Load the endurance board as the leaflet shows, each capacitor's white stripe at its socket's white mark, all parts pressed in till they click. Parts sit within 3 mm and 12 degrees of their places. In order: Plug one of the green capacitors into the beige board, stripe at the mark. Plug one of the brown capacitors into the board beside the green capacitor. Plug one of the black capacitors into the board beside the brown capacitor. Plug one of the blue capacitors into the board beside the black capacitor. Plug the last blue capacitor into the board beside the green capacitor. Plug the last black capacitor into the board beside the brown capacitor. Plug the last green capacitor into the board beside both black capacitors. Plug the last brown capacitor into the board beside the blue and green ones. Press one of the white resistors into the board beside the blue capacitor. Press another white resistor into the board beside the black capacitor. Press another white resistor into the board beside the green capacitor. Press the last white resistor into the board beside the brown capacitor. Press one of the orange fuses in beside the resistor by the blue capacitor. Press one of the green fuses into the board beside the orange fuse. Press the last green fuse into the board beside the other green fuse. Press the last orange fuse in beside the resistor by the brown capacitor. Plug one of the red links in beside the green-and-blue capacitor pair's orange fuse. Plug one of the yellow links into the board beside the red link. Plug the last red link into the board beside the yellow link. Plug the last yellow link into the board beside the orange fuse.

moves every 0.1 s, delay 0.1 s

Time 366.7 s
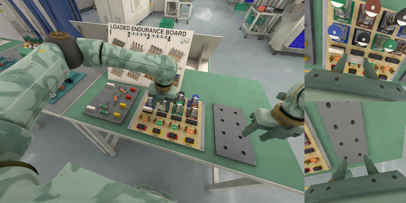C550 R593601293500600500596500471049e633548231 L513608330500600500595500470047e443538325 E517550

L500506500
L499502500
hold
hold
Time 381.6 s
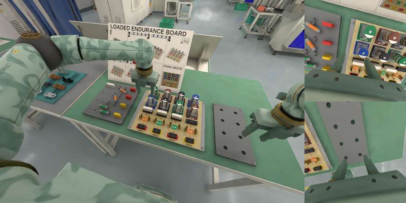C550 R593601293500600500596500471049e633548231 L489601352501600500595499470058e421536322 E517550

L454500529
L454500529
L453500529
L453499529
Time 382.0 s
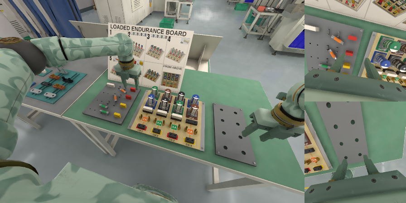C550 R593601293500600500596500471049e633548231 L469602364501600499595499470058e412538319 E517550

L454500529
L454503529
L454505529
L457511527
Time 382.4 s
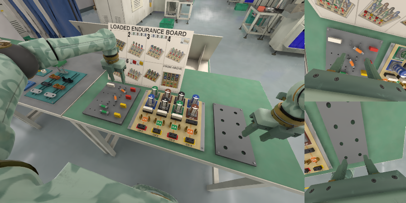C550 R593601293500600500596500471049e633548231 L450602377501600499595499470058e409541317 E517550

L463519524
L474523517
L487520509
L496514503
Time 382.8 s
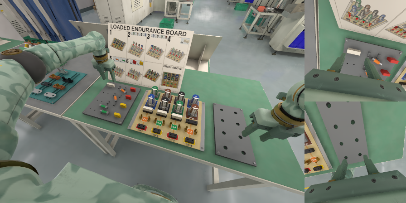C550 R593601292500600500596500471049e633548231 L436610386501600499595499470058e412546318 E517550

L500508500
L501504500
L501502499501500500500
hold
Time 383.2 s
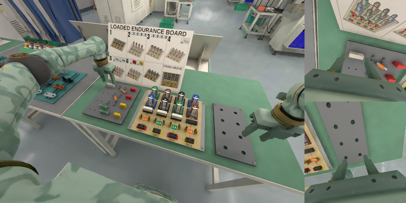C550 R593601293500600500596500471049e633548231 L435614387501600500595499470058e412547318 E517550

hold
hold
hold
L502504499500499500500
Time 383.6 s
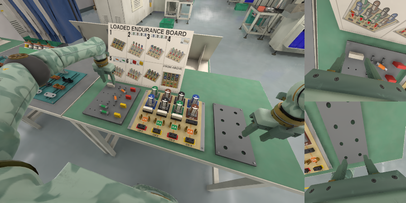C550 R593601293500600500596500471049e633548231 L435614387501600501595499470058e412547318 E517550

L503508499
L502509499
L501508500
L500508500
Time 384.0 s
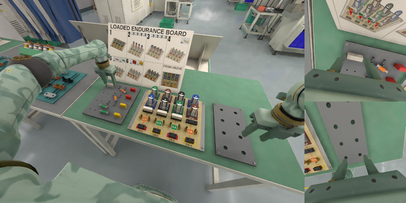C550 R593601293500600500596500471049e633548231 L436618386501600500596499471058e413549319 E517550

L500508499
L500506499
hold
hold
